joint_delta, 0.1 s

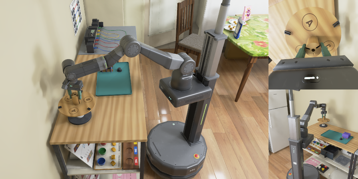R joints 1 69 29 0 82 120, 794 -74 179, 0 0 -100, 86 -51 0, 49. Torso joints 539. Base. Camera 834 1045 1089, -29 -72 -63, -93 37 0

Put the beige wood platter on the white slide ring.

R502504497505502497488 B500500500
